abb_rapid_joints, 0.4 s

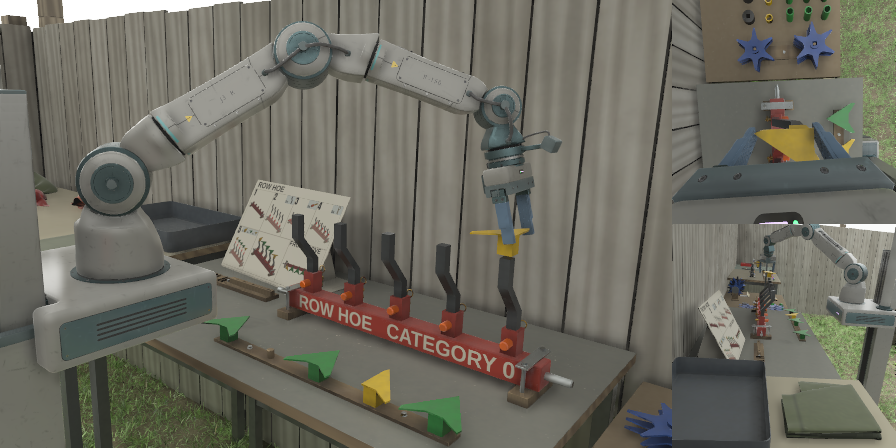R joints 35 51 -18 60 5 59 40, 537 -515 312, 2 -26 -97, -100 -4 -1, 79. Torso joints 610. Base. Camera -465 -929 552, 75 63 -22, 65 -76 2
MoveAbsJ [35.5,51.3,-17.6,60.1,4.6,58.5,40.5], vmax, fine, tool0;
g_MoveTo 79.3;
Set_torso [610.4];
Set_base [0.0,0.0,0.0];

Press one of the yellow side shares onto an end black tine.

MoveAbsJ [35.5,51.6,-17.5,60.5,4.6,57.9,40.5], vmax, fine, tool0;
g_MoveTo 69.3;
